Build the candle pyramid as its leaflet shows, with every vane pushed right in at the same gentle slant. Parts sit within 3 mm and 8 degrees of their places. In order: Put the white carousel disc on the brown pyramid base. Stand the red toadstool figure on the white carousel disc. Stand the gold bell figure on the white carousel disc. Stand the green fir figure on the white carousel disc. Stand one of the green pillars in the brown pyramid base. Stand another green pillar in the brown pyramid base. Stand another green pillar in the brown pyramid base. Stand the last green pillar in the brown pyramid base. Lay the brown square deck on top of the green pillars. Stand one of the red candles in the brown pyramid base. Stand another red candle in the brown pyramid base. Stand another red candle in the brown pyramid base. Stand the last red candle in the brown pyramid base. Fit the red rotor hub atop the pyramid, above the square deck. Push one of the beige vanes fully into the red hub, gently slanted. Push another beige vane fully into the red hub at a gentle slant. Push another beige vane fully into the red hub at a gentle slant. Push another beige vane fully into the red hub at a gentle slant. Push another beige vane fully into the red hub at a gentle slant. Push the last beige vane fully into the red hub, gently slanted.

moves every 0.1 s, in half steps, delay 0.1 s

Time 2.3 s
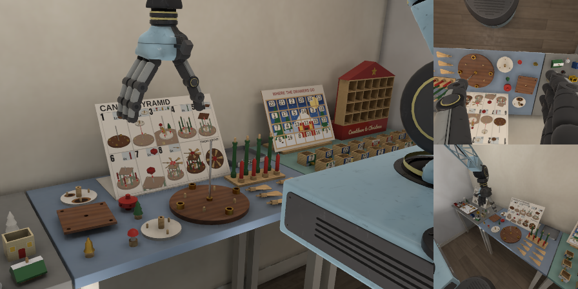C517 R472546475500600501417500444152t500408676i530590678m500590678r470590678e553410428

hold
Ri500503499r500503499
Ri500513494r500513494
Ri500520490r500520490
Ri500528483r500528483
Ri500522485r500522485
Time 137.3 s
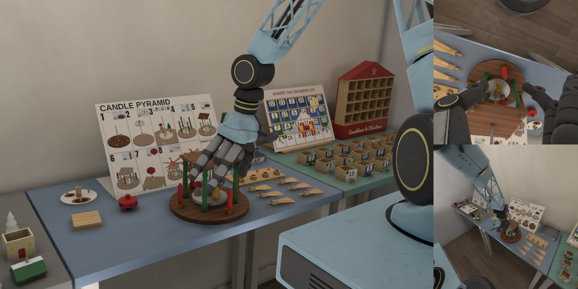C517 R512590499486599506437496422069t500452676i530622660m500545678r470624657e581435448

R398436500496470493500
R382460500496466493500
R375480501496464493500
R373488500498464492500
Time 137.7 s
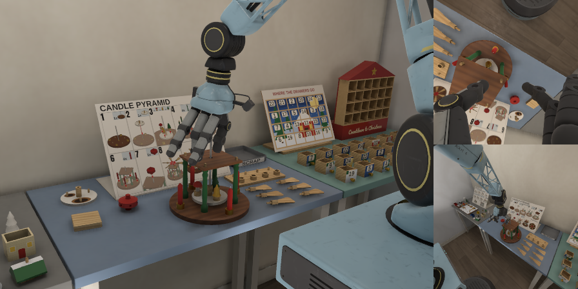C517 R494578498490599502454497412069t500452676i530622660m500545678r470624657e576437451

R375496501499466494500
R377504505499468494500
R388520510501472495500
R397534514501476495500
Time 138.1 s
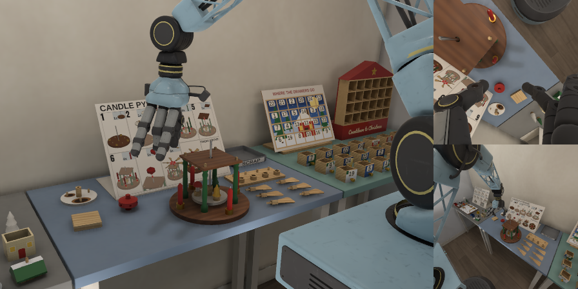C517 R467577499496600498478497403069t500452676i530622660m500545678r470624657e560448463

R416550519501480497500
R434566525502486499500
R453576527
R468580528503498501500
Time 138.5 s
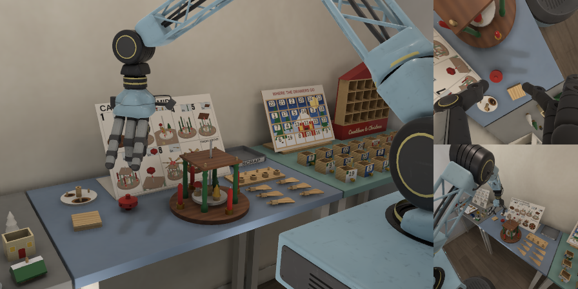C517 R448587503500600497493497400069t500452676i530622660m500545678r470624657e544463473

R478582529
R480580530
R483570526
R489554520501500502500
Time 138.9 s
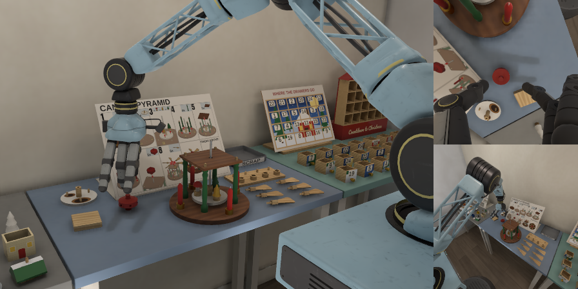C517 R442604509500600497494497400069t500452676i530622660m500545678r470624657e535476479

R494530510
hold
hold
hold
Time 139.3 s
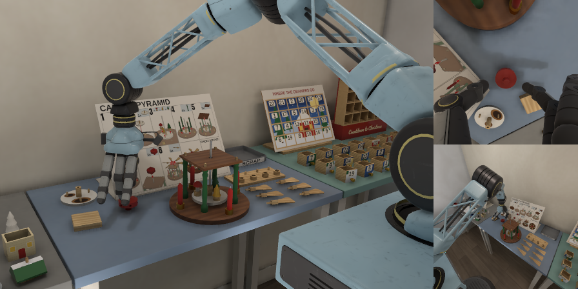C517 R440612512500600497494497400069t500452676i530622660m500545678r470624657e532482481

R503522501
R502542499499500503500
R502548499
R502538499
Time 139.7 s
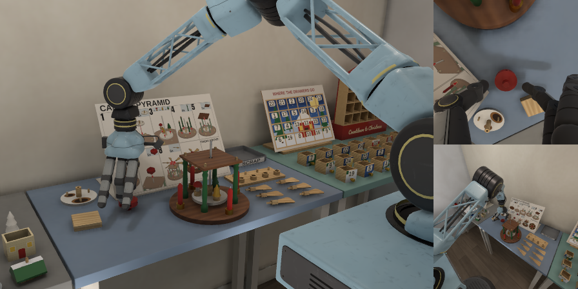C517 R440617512499600497494497400069t500452676i530622660m500545678r470624657e531485483

R502520499
R502508499
hold
hold
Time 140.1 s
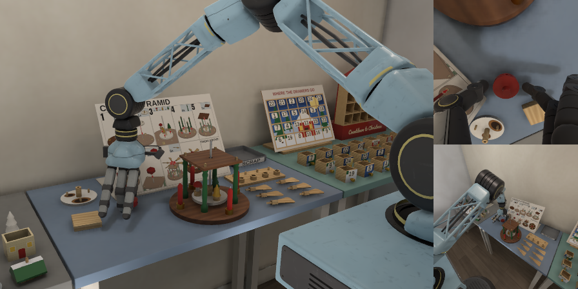C517 R440621512499600497494497400069t500452676i530622660m500545678r470624657e531487484

Rt500502500i500503497m500499500
Rt500505500m500495500
Rt500509500m500492500
Rt500511500m500489500
Rt500512500m500489500
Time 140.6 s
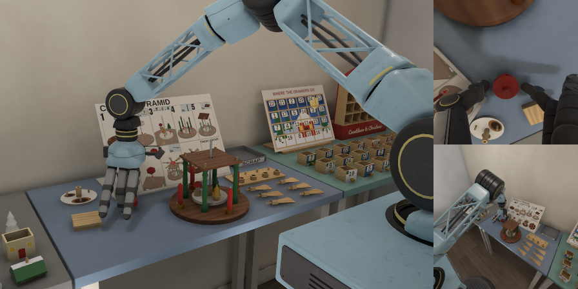C517 R440621512498600497494497400058t500458676i530621661m500540678r470624657e531487484

Rt500503500i500503497m500495500r500499501
Rt500506499i500500499m500490498r500495504
Rt500509497i500496503m500483495r500493506
R500496500t500510497i500494505m500482495r500492506
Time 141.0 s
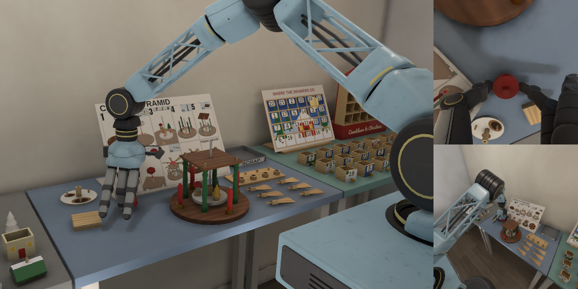C517 R440621512498600497494497400049t500462676i530618663m500535678r470622660e531487484

R500476500t500513497i500495504m500481495r500492506
R503450501i500496503m500482496r500492506
R513420502500502500500r500492505e531456489
R526398505500504500500i500497502r500492505e545442485
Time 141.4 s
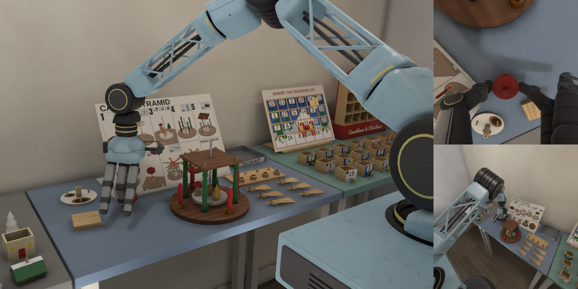C517 R441614512498600498494497400048t500463676i530611668m500535678r470612667e534481482

R546392508500508500500r500492505
R568400509499512498500r500492505
R584412513499514498500i500499500r500492505
R597422515497514499500
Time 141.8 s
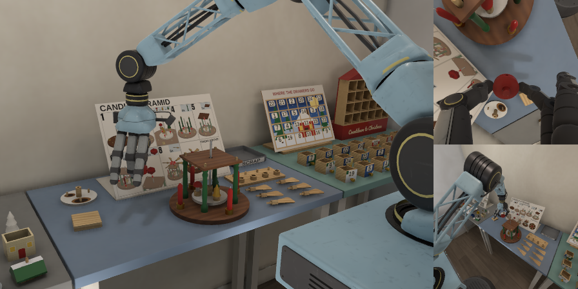C517 R452593513498600498487498401048t500463676i530608670m500535678r470602673e548465476

R604432516497516499500t500511497i500497502r500497501
R607438516499518498500i500494503
R606442515499518498500
R603444514497516499500i500497502r500497501
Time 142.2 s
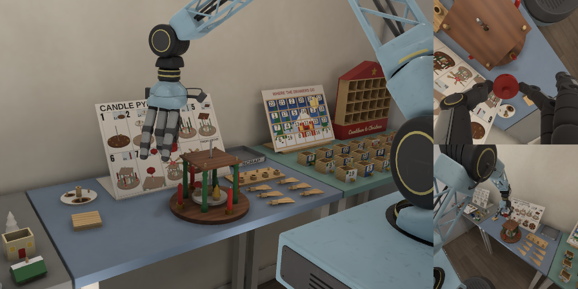C517 R474578517498600499475498403048t500463675i530603673m500535678r470598675e565451468

R600450516497514499500i500496502
R590458515499514498500
R568478509499512498500i500499500
R542498505i500499500
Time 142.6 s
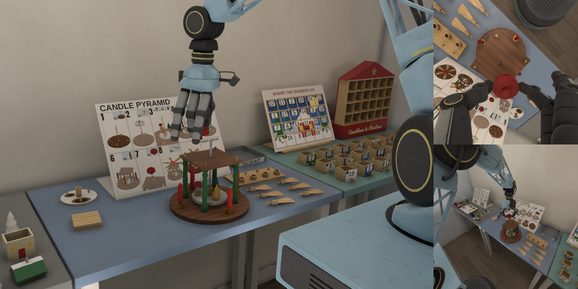C517 R494569520498600499465498406048t500463675i530598675m500535678r470595676e577443460

R519506505499504498500i500498501
R508504502499502498500
R502500499i500497501
hold
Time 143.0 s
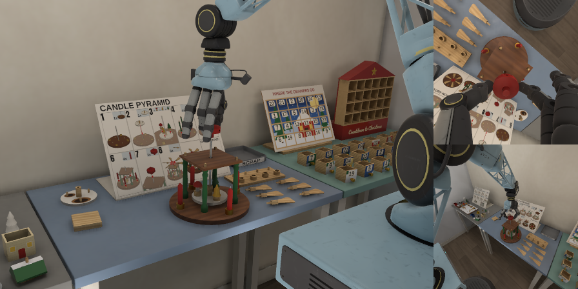C517 R498569520498600498462498407048t500463675i530597676m500535678r470595676e578443460

R500502500
R500508500499500498500
R501516502
R501520502
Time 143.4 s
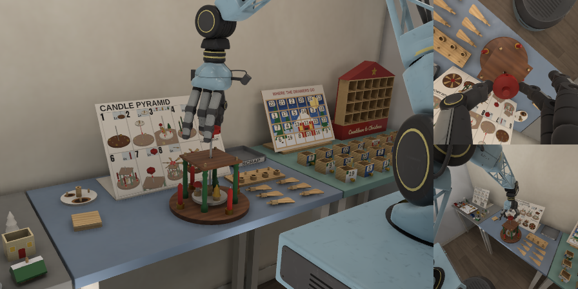C517 R498570520499600498462497407048t500463675i530595676m500535678r470595676e577443461

R502516499
R500508500
hold
R500500500
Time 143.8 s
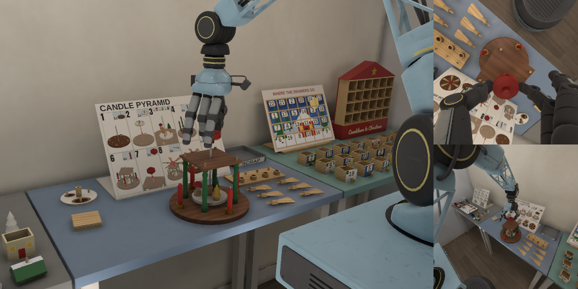C517 R498573520499600497462497407048t500463675i530595676m500535678r470595676e577444463

hold
R500502500
R500512500501498502500
R502524499
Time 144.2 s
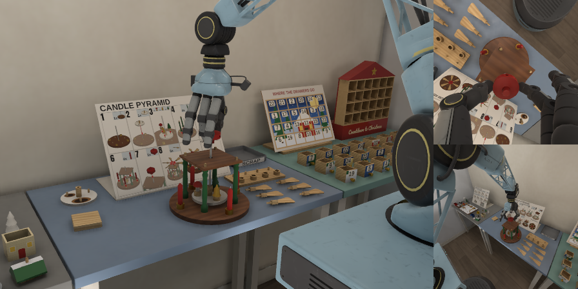C517 R498574520499600498463497407048t500463675i530595676m500535678r470595676e577445463

R502526499
R500520500
R500510500
hold
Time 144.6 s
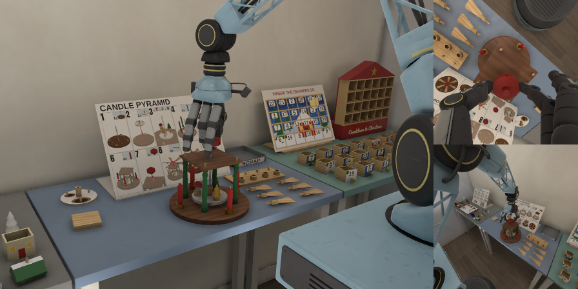C517 R499579520498600498463497407048t500464675i530595676m500535678r470595676e576446465

hold
Rt500508499m500485497
Rt500503499m500495499
Rt500499500m500501500
hold
Rt500499500
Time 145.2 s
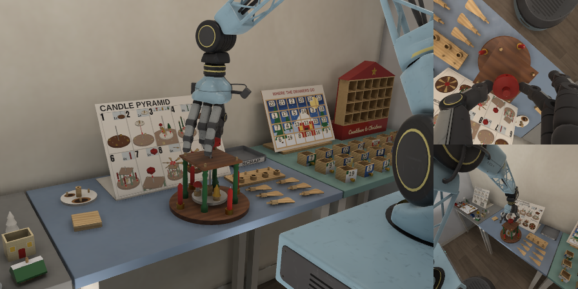C517 R499579520498600498463497407051t500462675i530595676m500536678r470595676e576446465

Rt500499500m500501500
Rt500497500m500503500
Rt500492500i500510495m500507500r500510495
Ri500517491r500517491
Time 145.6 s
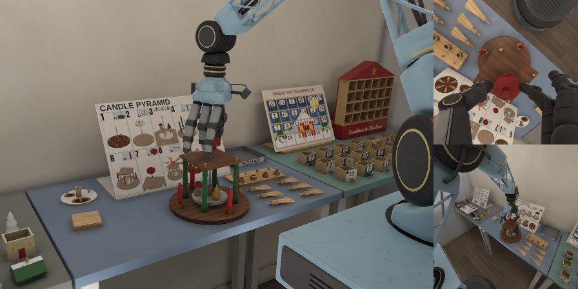C517 R499579520498600498463497407057t500459675i530597675m500540678r470597675e576446465

Rt500495500i500517490m500504500r500517490
Ri500516489r500516489
Ri500514490r500514490
R500496500i500510492r500511492
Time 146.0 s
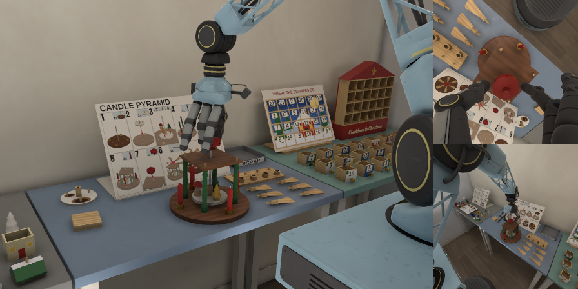C517 R499579520498600498463497407065t500455675i530618662m500543678r470618662e576446465

R500474500i500506495r500506495
R501448502r500502498
R503438501r500502498
R503446501i500501499
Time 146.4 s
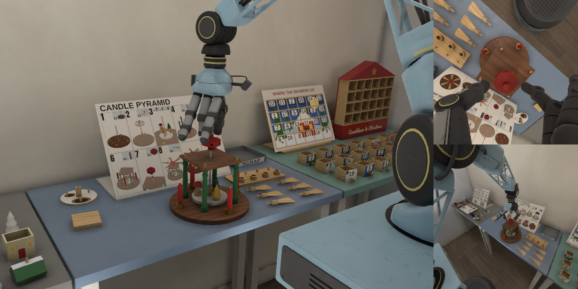C517 R499570520498600498463498407065t500455675i530624658m500543678r470622660e578443461

R501468502
hold
hold
hold
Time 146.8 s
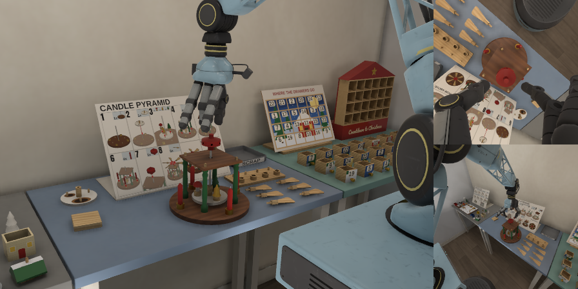C517 R499566521498600498463497407065t500455675i530625657m500543678r470623659e579441459

R503472501500508500500t500501500m500498500r500502498
R511448503500520500500t500505500m500495500
R527454507500548500500t500508500m500492500
R539482512500576500500t500511500m500490500
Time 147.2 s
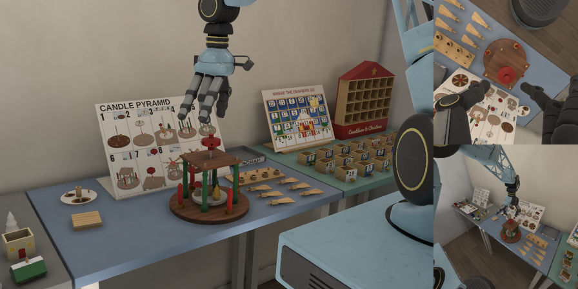C517 R501559521498600498453498412060t500457675i530625657m500540678r470622659e579439456

R543508514499590498500t500511500m500488500
R545524513499592498500t500511500m500488500e496492486
R547534512499592498500t500511500m500490500
R547538512501590497500t500502500i500499501m500497499r500502498
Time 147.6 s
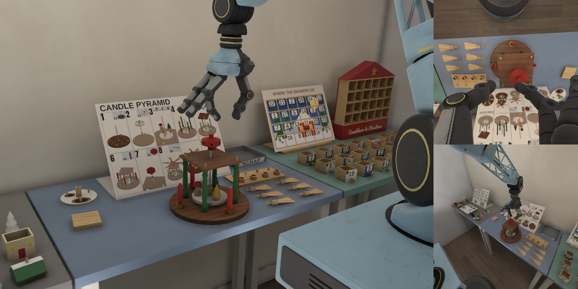C517 R511563524498600499405498468032t500470675i530625657m500526678r470622659e578436450

R543536510502590499500t500505499i500495504m500491498r500499500
R546536510502592499500t500501500i500501500m500498500r500503497
R547536512499592498500t500500501i500501499m500501500
R546538510499590498500t500504499i500500501m500496499r500504496
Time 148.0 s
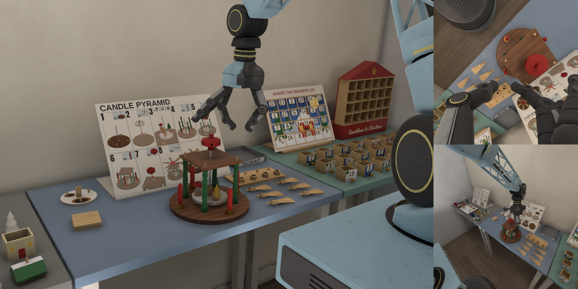C517 R521571527498600501407498536025t500473675i530624658m500522677r470620661e575435449

R545538513500590500500t500500501i500501499m500500501r500505496
R547538512502590499500m500502501
R544538511501592497500t500504499i500499501m500496499r500504496
R544538511499592498500t500501500i500501499m500501500r500504497
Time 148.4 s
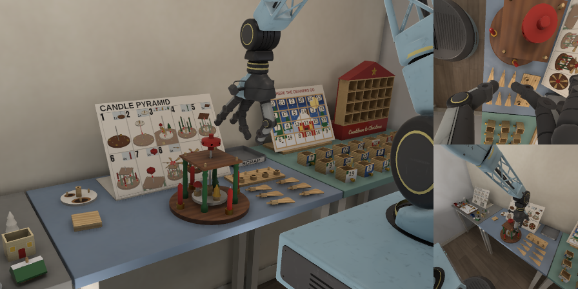C517 R530578529499600502443498582025t500473676i530624657m500522678r470622660e572436449

R544536511500590500500t500502499m500498499
R547538512502590499500t500500501m500503501r500504496
R544538511502592499500m500502501r500502498e484512516
R545536513500592500500
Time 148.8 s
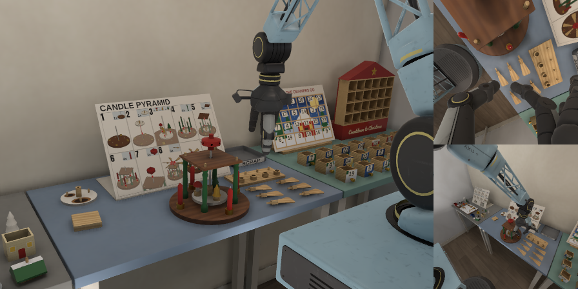C517 R539586532501600501509499600022t500475676i530624657m500521677r470624657e568438452

R547536512500590500500
R544538511500590500500
R544538511502590499500
R547538512502592499500
